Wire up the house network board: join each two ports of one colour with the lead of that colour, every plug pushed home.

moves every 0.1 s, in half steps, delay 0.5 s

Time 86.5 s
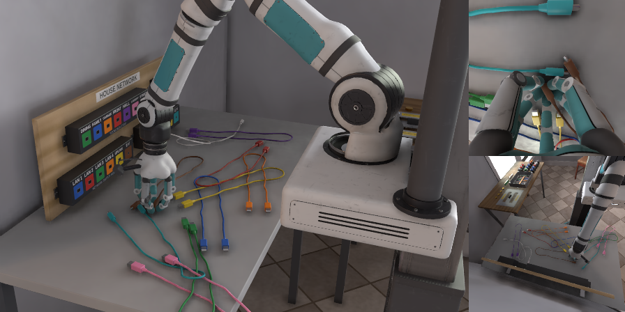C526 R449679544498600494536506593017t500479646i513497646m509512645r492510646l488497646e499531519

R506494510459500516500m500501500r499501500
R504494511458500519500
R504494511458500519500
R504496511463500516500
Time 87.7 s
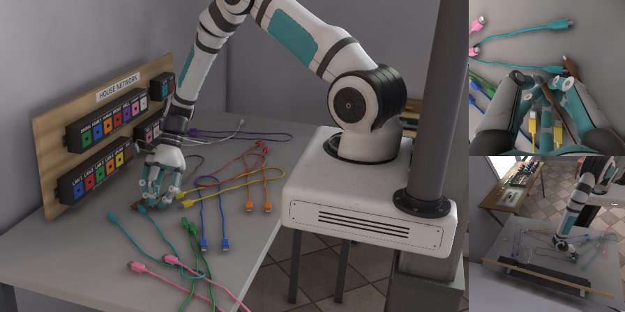C526 R450677546481584449530555578020t500477646i514496647m509513646r491512646l487496646e504541537

R504502503498500501500t500498499m496495499r500500499
Rt500507497i492502496m496494496r505493495l507502496
Rt500516493i482506489m489486488r512484487l518506489
Rt500523488i473508481m485479480r517477479l526509480
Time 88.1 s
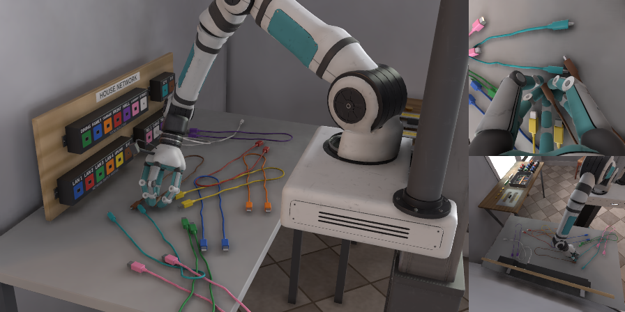C526 R450677546480582447530557577018t500479647i515496647m509513647r492511647l486496646e505543538

R502496499t500522487i473508480m485479480r517477479l527508480
R502490499502500499500
R502482499503500498500
R501474497506500499500l525508481
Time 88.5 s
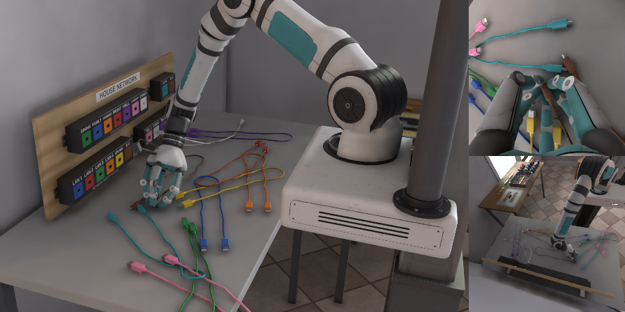C526 R450678547479581445529559576012t500479646i513496646m506509646r494508646l487496646e505543539

R501470497508500498500i475507481
R501472497507500496500
R502478499
R502488499502500499500
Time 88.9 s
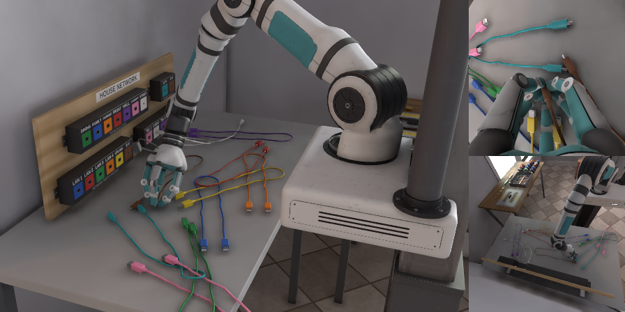C526 R450676547479582446530558576007t500482646i511497645m505507644r495506645l489497645e505542538

hold
R502498499
hold
R502500499504500500500
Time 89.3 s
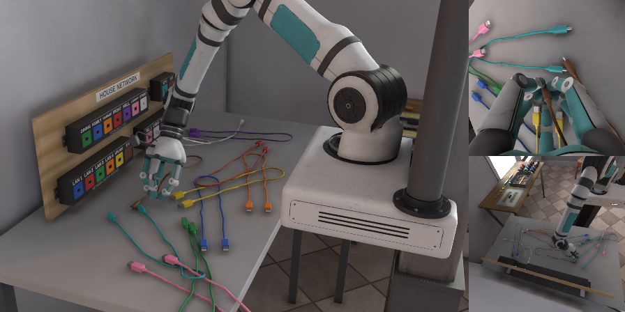C526 R450671546481585450531553579007t500482646i511497645m505507644r495506645l489497645e506536535

R501502497519500494500
R500510496528498489500
R500528496522498490500
R502540499
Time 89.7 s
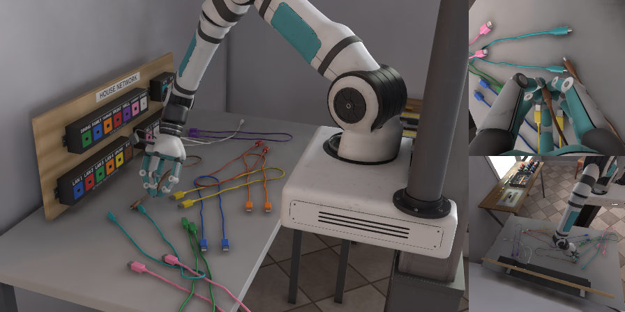C526 R450670547481585451531553579007t500482646i511497645m505507644r495506645l489497645e506536535

R503528501
R503506501503500501500
hold
hold
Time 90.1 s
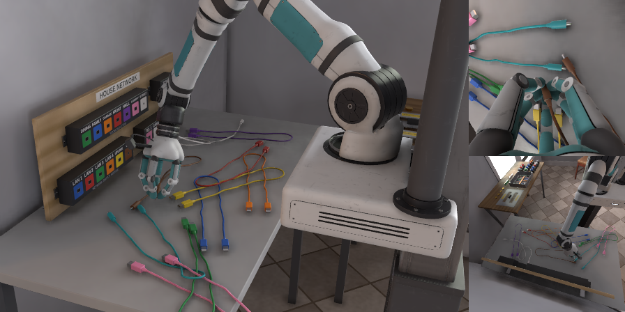C526 R450674546487592464533539586007t500482646i511497645m505507644r495506645l489497645e504534530

R502500499t500518490i479505486m488484486r513482485l520506486
Rt500507497i491502496m495493496r505493495l508502496
Rt500499500i500500501m501500500r501500500l500500501
Ri501500500r500501500l499500500
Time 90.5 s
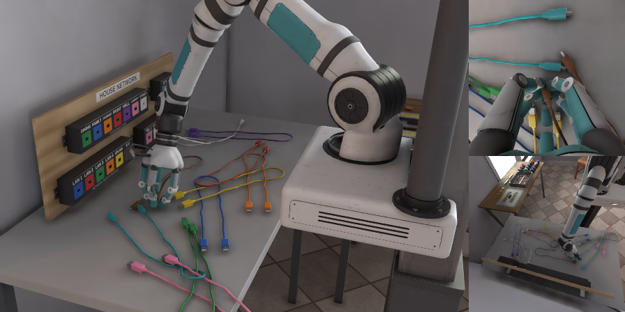C526 R450677547487593465533537587007t500482646i511497645m505507644r495506645l489497645e503535531

Rt500500499m500500499r500500499
Rt500500499i500500499m500500499r500500499l500500499
Rt500498499i501500499m501501499r499501499l498499499
Rt500494500i507498500m504506500r496506500l493497500
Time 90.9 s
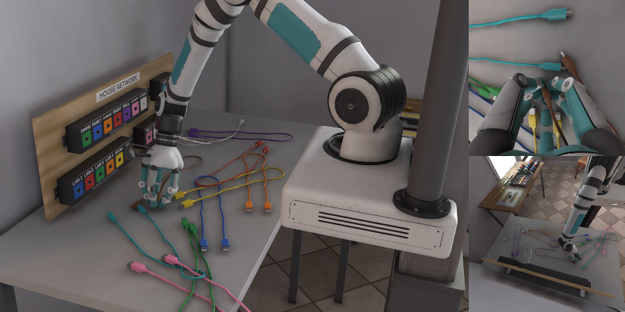C526 R450677547487593465533537587010t500481647i512497646m506508645r494507646l488496646e503536531

Rt500489500i511496500m508511501r491512500l489496500
Rt500488500i514495501m509514501r490514501l486495501
Rt500490500i513495501m509513501r491513501l487496501
Rt500496500m506509501r494509501
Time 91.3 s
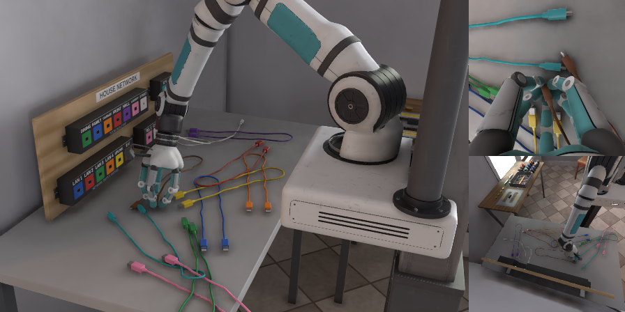C526 R450677547487593465533537587014t500479646i514496646m507509645r493509646l486496646e503535531

Rm505507501r495507501
Rt500502500r496507501
Rm504506502r496507502
hold
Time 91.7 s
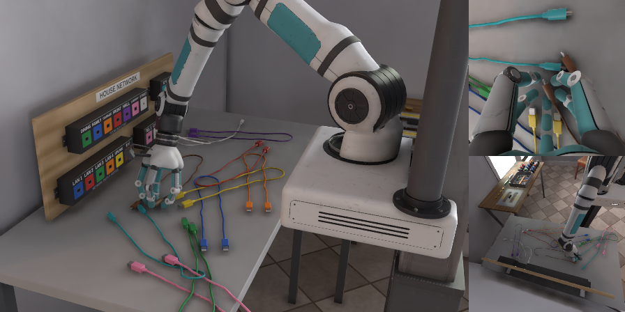C526 R450677547487593465533537587041t500467646i527492646m515521645r485520645l473491646e503535531

Rm504506502r496506502
Rm504506502r496506502
Rm504506503r496507503
R502496499
R502488499
R503484501m503505502
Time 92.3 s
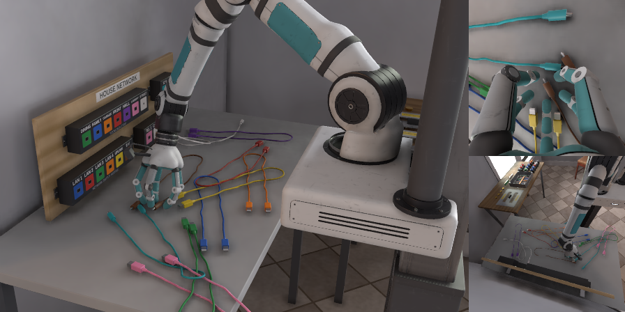C526 R450677547487593466533537587048t500467646i531490647m519525645r481525645l469490647e503535530

R503480501m500501500r500501500
R502468499m498497499r502497499
R502454499m497496498r503496498
R502446499r502496499
R502450499
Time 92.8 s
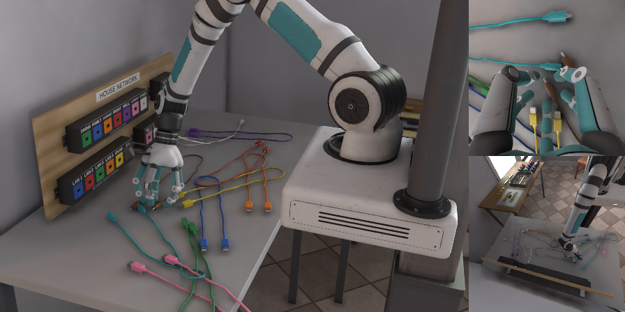C526 R450675546487593465533537587056t500467646i531490647m522530648r478531648l469490647e504534530

R502468499
hold
hold
hold
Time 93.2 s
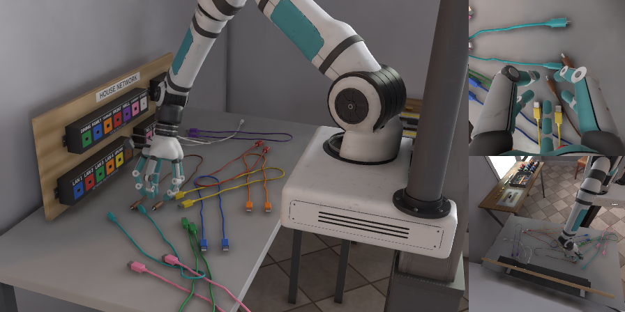C526 R450668547487593466533537587052t500467646i531490647m520528647r480529647l469490647e507528527

hold
R504496503511502496500t500503500i497501500m499498500r502497500l503501500
R506498506523502492500t500506500i495501500m496495500r503496500l505501500
R503512505523500492500t500509500m495492500r503495500
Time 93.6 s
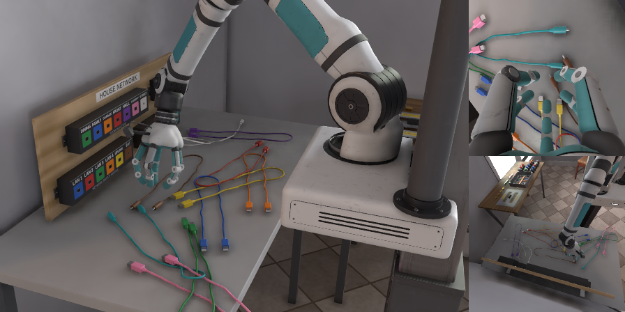C526 R450662546487593465533537587051t500467646i531490647m520527646r480527647l469490647e508526526

R502528503517500493500t500504500i495501500m497496500r503495500l505501500
R501528502t500505500i495502500m497496500r503495500l505502500
R503518501i495502500m498497500r503496500l505502500
R503508501t500505498i493502497m495493497r505494497l507502497
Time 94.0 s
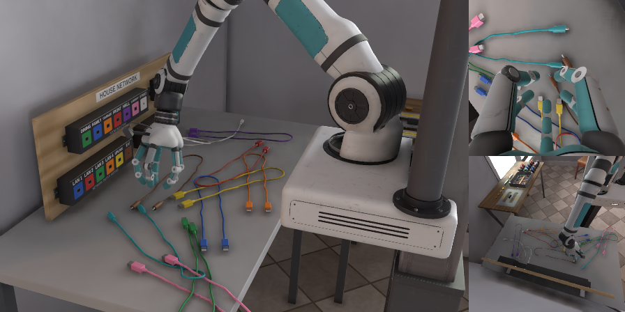C526 R450662547489595471534531589048t500468646i530490647m519526646r481526647l470490647e508524524

Rt500501500i499500500m499499500r501499500l501500500
Ri499500500l501500500
Ri501500501m501502501l499500501
hold
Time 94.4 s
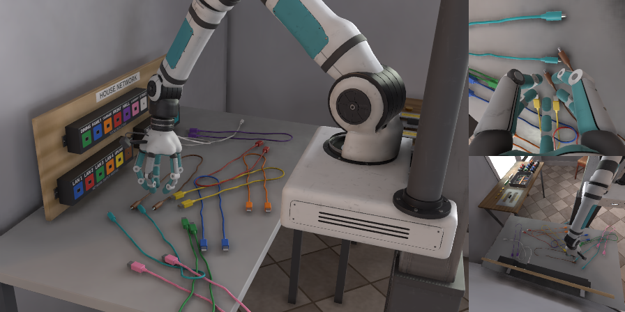C526 R450668548493598480535521591035t500475646i525492647m515521647r485520647l475492647e506526523

hold
R502514499503512498500
R502530499509522495500
R498536492515518494500
R495532487518506492500
R498526488515500494500
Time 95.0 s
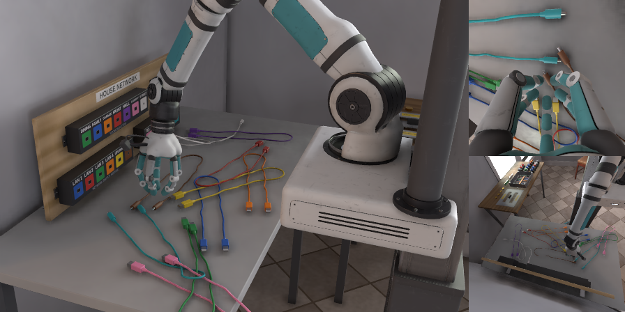C526 R450668548493598480535521591030t500477646i522493646m513519646r486519647l478493646e506526523

R499518494510500497500
R502510499
R503506501
hold
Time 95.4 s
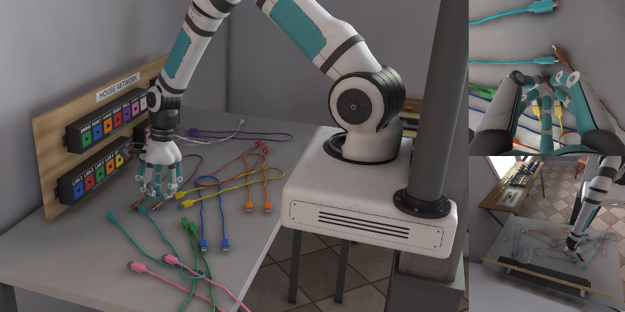C526 R450675548494599489546512588030t500477646i522493646m513519646r486519647l478493646e501529521

hold
Rr500501500
hold
Rt500501500i499500500m500499500r501499500l501500500
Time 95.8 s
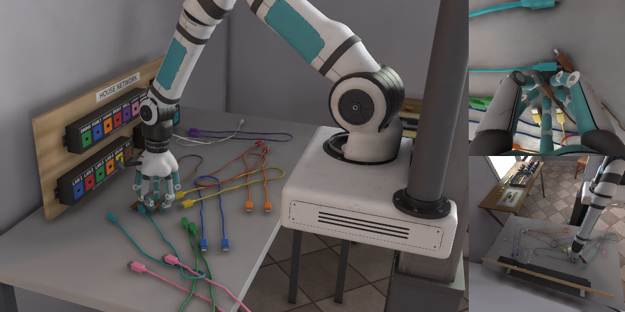C526 R450678546497600495546506588030t500477646i522493646m513519646r486518647l478493646e499531520

Rt500505500i496501500m498496500r503497500l504501500
R503500501
Rt500505500i496501500m497497500r503497500l504501500
Rt500505500i495502500m497496500r503496500l504502500
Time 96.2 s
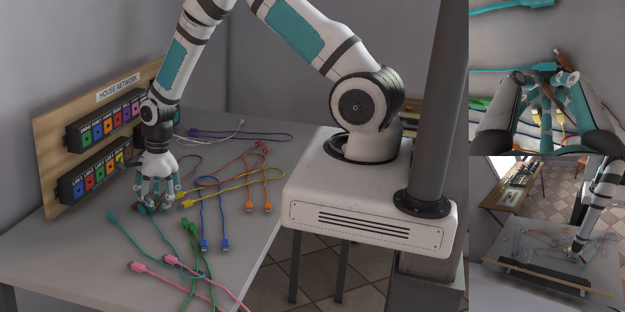C526 R450679547497600495546506588030t500477646i522493646m513519646r486518646l478493646e499531520

Rt500499500l504502500
Rt500499500i495502500m500501500r500501500l504502500
Rt500498500i495502500r499501500l505501500
Ri495501500m501502500l505501500
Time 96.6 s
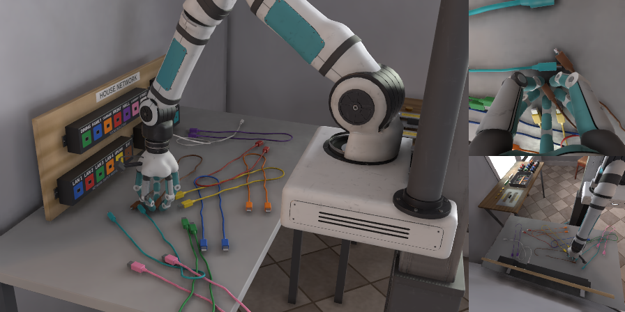C526 R450679547497600495546506588023t500481646i519494646m512516646r488516646l481494646e499531520

Ri495502500l505501500
Rt500502499i496501498m498498499r502498499l503501498
R503500501497500499500t500505498i493502496m496494497r504495497l506502496
R504500503485500506500t500503498i496501496m496495497r504496497l504501496
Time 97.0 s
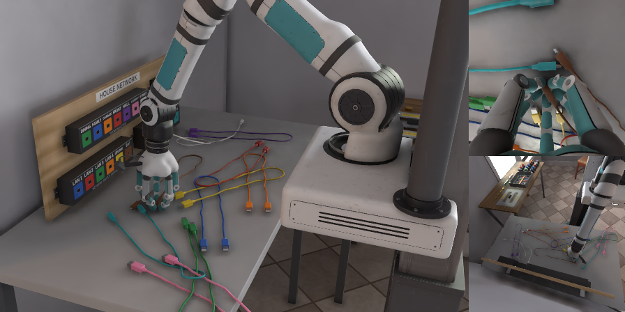C526 R450679547497600495546506588020t500482647i514496647m511514647r490514647l485496647e499531520

R507496505469500515500t500499500i501499498m499499499r501499499l499499498
R508494510462500521500t500497501i506497500m501502501r499503501l495497500
R506494510460500522500t500497501i507497500m501503501r498503501l494497500
R505494509460500522500t500497501m501503501r498503501
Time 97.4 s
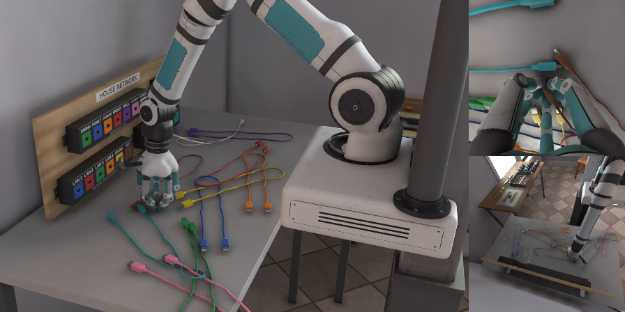C526 R450678547497600495546506589021t500482646i513497648m511515646r489514647l487496647e499531520

R505496509462500521500m501503501r499503501
R504496507474500515500t500499500i501500500m501503501
R502498503488500507500
Rm501501501
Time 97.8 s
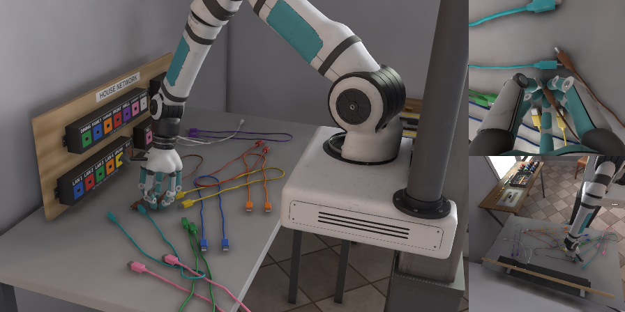C526 R450678547486595473544530584020t500482646i515495646m511514646r489514646l485495646e504534530

hold
hold
hold
R503500501497500502500t500502500i498500500m499498500r501498500l501501500
